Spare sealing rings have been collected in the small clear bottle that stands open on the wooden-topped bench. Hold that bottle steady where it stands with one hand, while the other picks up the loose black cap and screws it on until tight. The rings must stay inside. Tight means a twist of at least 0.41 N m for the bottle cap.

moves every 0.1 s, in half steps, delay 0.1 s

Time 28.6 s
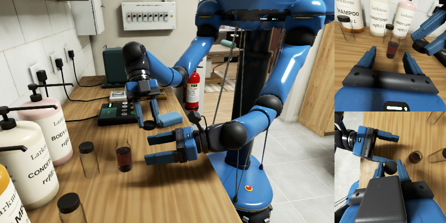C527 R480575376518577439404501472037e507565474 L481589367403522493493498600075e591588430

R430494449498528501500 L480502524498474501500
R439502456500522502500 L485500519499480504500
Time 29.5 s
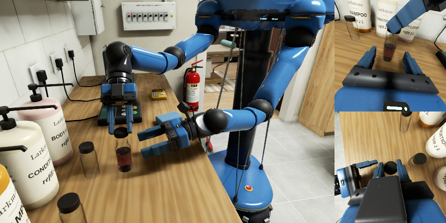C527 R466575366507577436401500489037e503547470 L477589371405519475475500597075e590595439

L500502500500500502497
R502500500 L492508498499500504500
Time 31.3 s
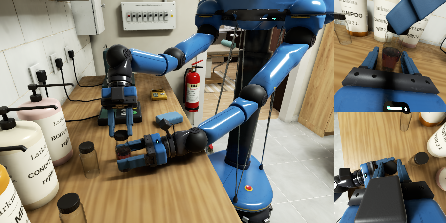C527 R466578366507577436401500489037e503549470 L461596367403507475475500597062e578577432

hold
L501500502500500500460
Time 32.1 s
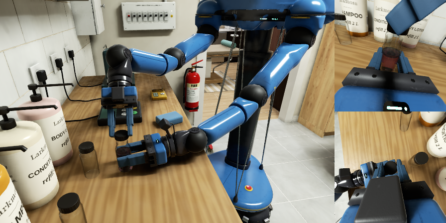C527 R466578366507577436401500489037e503549470 L461596367403507475475500597043e578577432

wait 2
R498506500
R499510498
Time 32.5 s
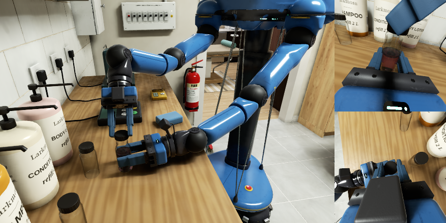C527 R466578366507577436401500489037e503548470 L461596367403507475475500597043e578577432

R500512498
R502512499
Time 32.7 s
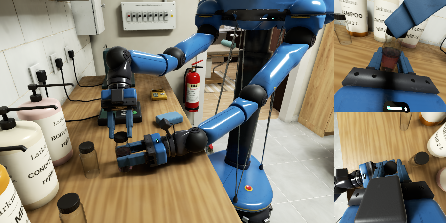C527 R465580366507577436401500489037e503548470 L461596367403507475475500597043e578577432

R500512500
R500512500
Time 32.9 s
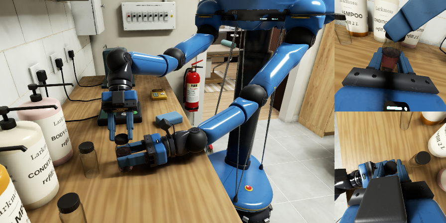C527 R466581366507577436401500489037e503549470 L461596367403507475475500597043e578577432

R500510500
R500506500
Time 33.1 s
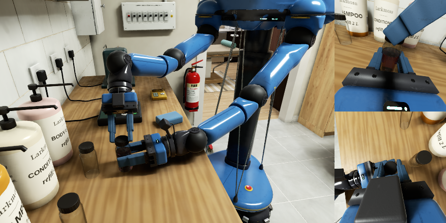C527 R466582366507577436401500489037e503549470 L461596367403507475475500597043e578577432

R498506500500508500500
R498506500500518500500
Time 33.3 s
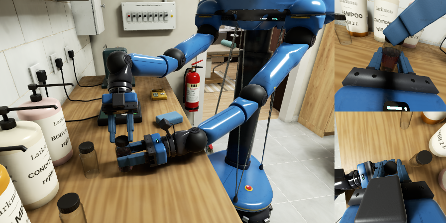C527 R466582366506576436400500491037e504551470 L461596367403507475475500597043e578577432

R496506501500534500500
R496506501500546500500
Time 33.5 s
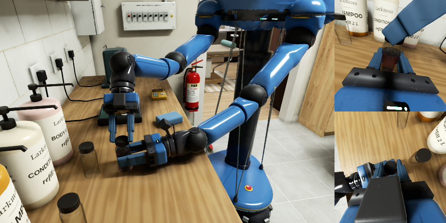C527 R465582366498576436400500503037e506556470 L461596367403507475475500597043e578577432

R496506501500552500500
R496506501500556500500
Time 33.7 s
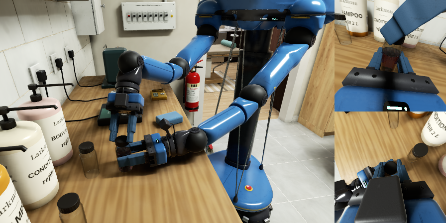C527 R465582366489576436401500517037e508559470 L461596367403507475475500597043e578577432

R494506500500556500500
R493506502500556500500
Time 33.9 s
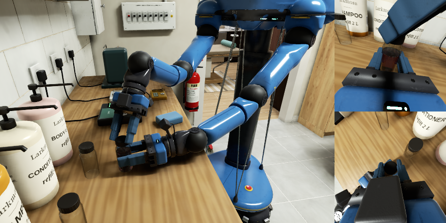C527 R465582366473576442409500543037e513562469 L461596367403507475475500597043e578577432

R495506503500556500500
R495506503500554500500
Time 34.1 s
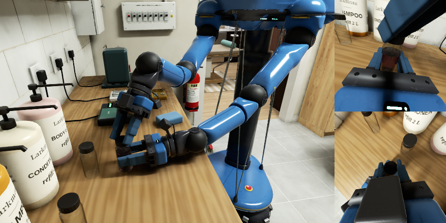C527 R464582366461576449421500561037e517561467 L461596367403507475475500597043e578577432

R495506503500544500500
R495506503500532500500
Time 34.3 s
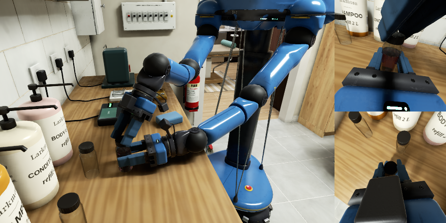C527 R464582367453576456432500574037e519557464 L461596367403507475475500597043e578577432

R498506501500518500500
hold
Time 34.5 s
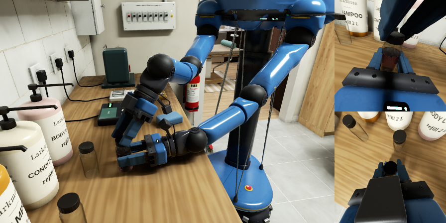C527 R464582367449576460438500578037e520555463 L461596367403507475475500597043e578577432

hold
R498506501500500500514
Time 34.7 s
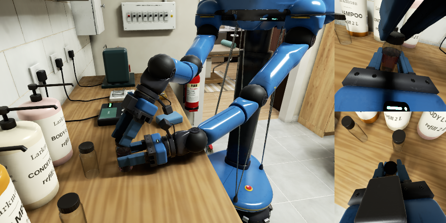C527 R464582367449576460438500579037e520555463 L461596367403507475475500597043e578577432

hold
hold
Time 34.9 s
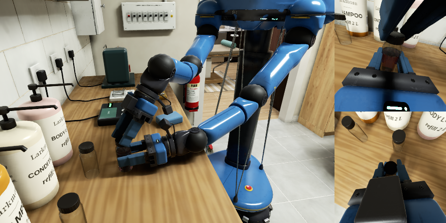C527 R464582367449576460438500578037e520555463 L461596367403507475475500597043e578577432

R498504500
R500498500500498500500
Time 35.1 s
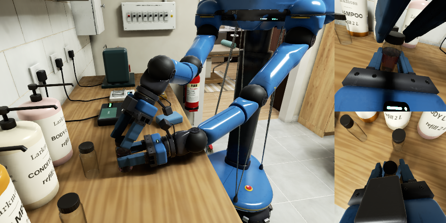C527 R464583367449576460438500579051e520555463 L461596367403507475475500597043e578577432

R502496500500486500500
R502498499500470500500
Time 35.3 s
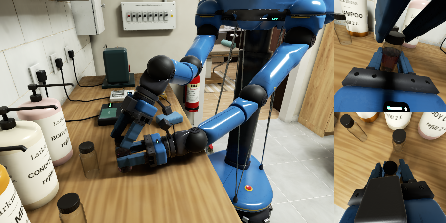C527 R464583366451576458434500575051e520557464 L461596367403507475475500597043e578577432

R500500498500454500500
R503500497500440500500
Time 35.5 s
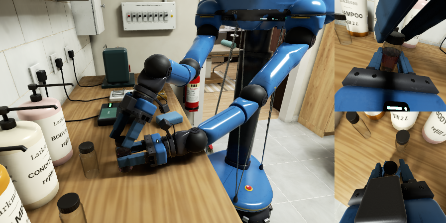C527 R464583366459577450423500563051e517561466 L461596367403507475475500597043e578577432

R502500499500434500500
R504498499500434498500
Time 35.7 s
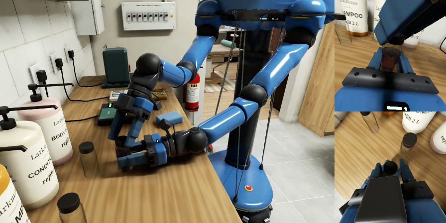C527 R464583366473577442409499542051e513562469 L461596367403507475475500597043e578577432

R506500500500434498500
R506498500498436500500
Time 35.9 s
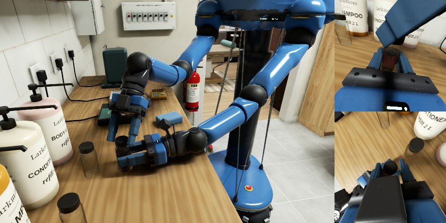C527 R465583366488577437402500518051e509560470 L461596367403507475475500597043e578577432

R504498499498448500500
R502498500500464500460
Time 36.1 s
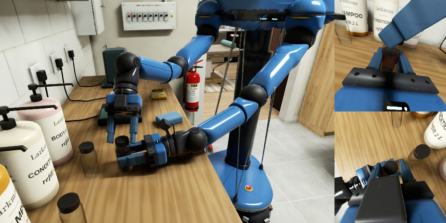C527 R465583366502576436400500497051e505554470 L461596367403507475475500597043e578577432

R502498500500482500460
R502498500500494500460
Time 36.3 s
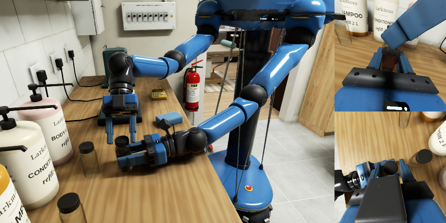C527 R465583366507576436401500489051e503550470 L461596367403507475475500597043e578577432

hold
hold
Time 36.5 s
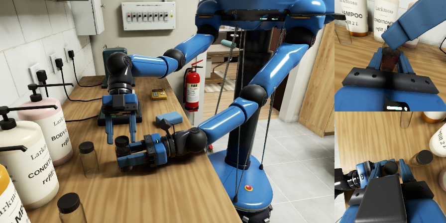C527 R466583366507577436401500489040e503550470 L461596367403507475475500597043e578577432

R500500500500500500460
R500500500500502500500
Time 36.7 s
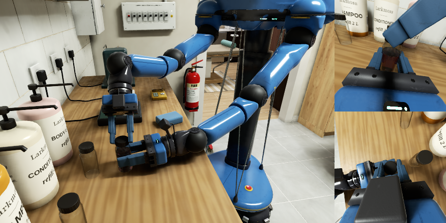C527 R466583366507577436401500488037e503550470 L461596367403507475475500597043e578577432

R498500500500512500500
R498500501500524500500
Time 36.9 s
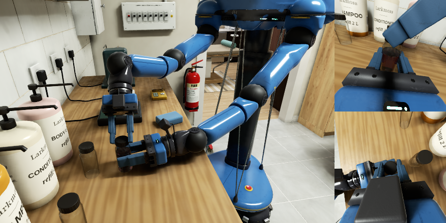C527 R465583366505577436400500492037e504551470 L461596367403507475475500597043e578577432

R498500501500538500500
R496500501500548500500
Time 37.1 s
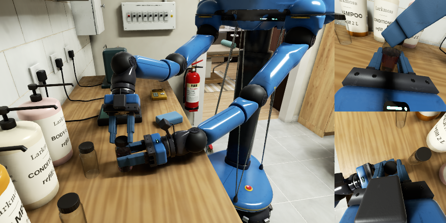C527 R465583366496577436400500506037e507557470 L461596367403507475475500597043e578577432

R496500501500552500500
R496500501500552500500
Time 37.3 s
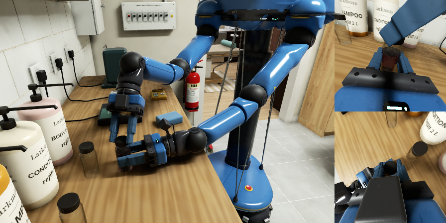C527 R465583366483577438404500526037e510561470 L461596367403507475475500597043e578577432

R496500501500552500500
R496500501500552500500
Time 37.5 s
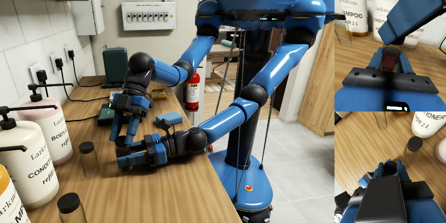C527 R464583366471577443411500545037e514562468 L461596367403507475475500597043e578577432

R495500503500552500500
R497500503500550500500
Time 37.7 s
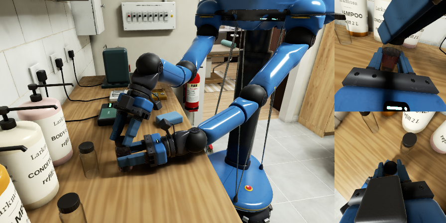C527 R464583366460577450422500562037e517561466 L461596367403507475475500597043e578577432

R497500503500542500500
R497500503500530500514
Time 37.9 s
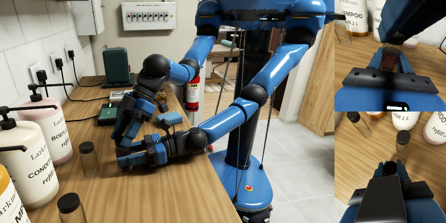C527 R464583366453577457433500574037e519557464 L461596367403507475475500597042e578577432

R500500502500514502500
hold
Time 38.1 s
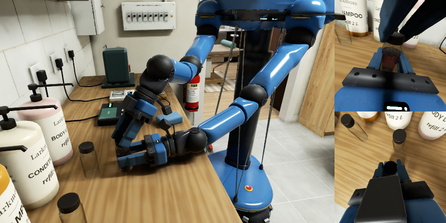C527 R464583367450576460438500578037e520555463 L461596367403507475475500597043e578577432

R500500500500500500500
R500500500
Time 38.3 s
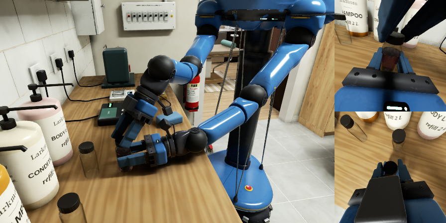C527 R464583367449576460438500578049e520556463 L461596367403507475475500597042e578577432

hold
R500500500500498500500
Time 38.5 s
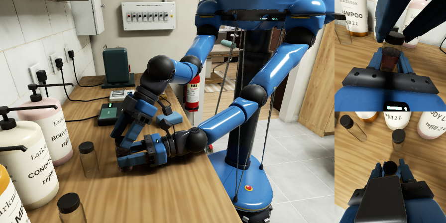C527 R464583367450576460438500578051e520555463 L461596367403507475475500597042e578577432

R500498498500486500500
R502498499500470500500
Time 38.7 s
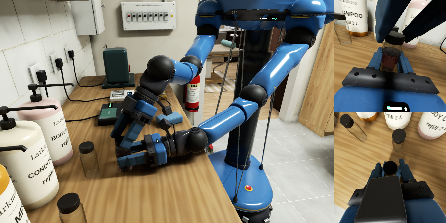C527 R464583367450577459436500577051e520556464 L461596367403507475475500597042e578577432

R502500499500454500500
R503502497500440500500
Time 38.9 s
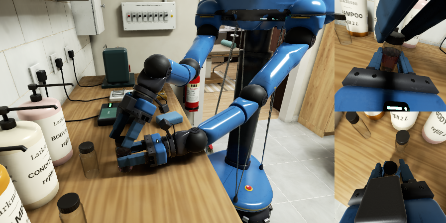C527 R464583366459577450423500563051e517561466 L461596367403507475475500597042e578577432

R503500497500434500500
R505500497500434498500
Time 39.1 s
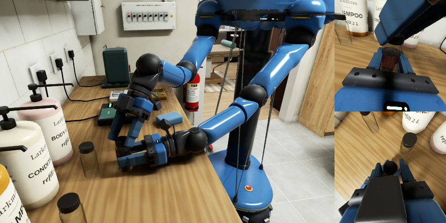C527 R464583366473577442409499542051e513562469 L461596367403507475475500597042e578577432

R506500500500434498500
R506498500498436500500
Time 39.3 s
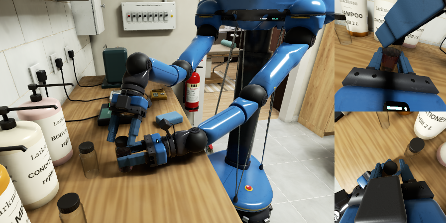C527 R465583366488577437402500518051e509560470 L461596367403507475475500597042e578577432

R504498501498448500500
R502498500500464500460
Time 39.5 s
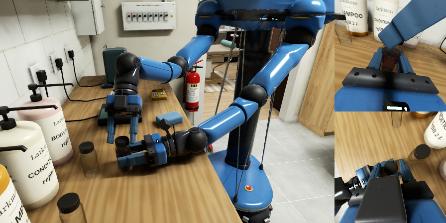C527 R465583366499577436400500501051e507557470 L461596367403507475475500597042e578577432

R502498500500480500460
R502498500500494500460
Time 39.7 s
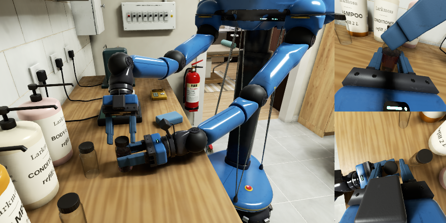C527 R465583366507576436401500489051e503550470 L461596367403507475475500597042e578577432

hold
R500500500500500500460
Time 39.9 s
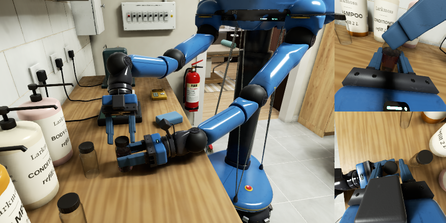C527 R466583366507577436401500489038e503550470 L461596367403507475475500597042e578577432

R500500500500500500462
R500500500500502500500
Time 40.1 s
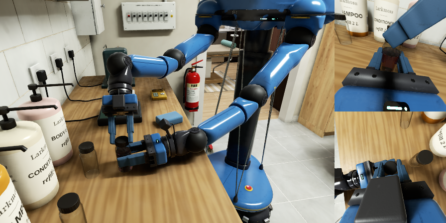C527 R466583366507577436401500489037e503550470 L461596367403507475475500597042e578577432

R498500500500512500500
R498500500500524500500
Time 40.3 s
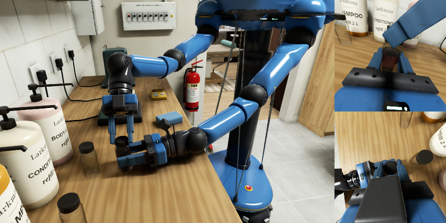C527 R465583366505577436400500492037e504552470 L461596367403507475475500597042e578577432

R498500501500538500500
R496500501500548500500
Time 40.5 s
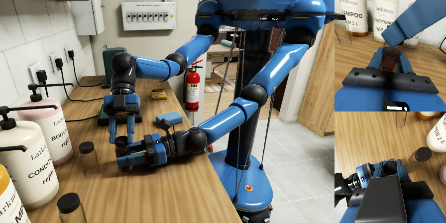C527 R465583366496577436400500506037e507557470 L461596367403507475475500597042e578577432

R496500501500552500500
R496500501500552500500
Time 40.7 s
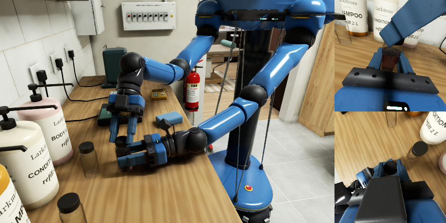C527 R465583366486577437402500521037e508560470 L461596367403507475475500597042e578577432

R496500501500552500500
R496500501500552500500
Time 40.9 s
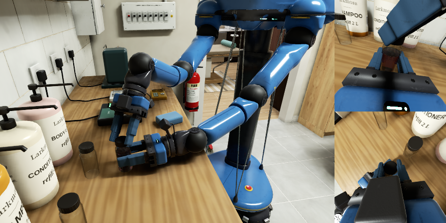C527 R464583366471577443411500545037e514562468 L461596367403507475475500597042e578577432

R495500503500552500500
R497500503500550500500
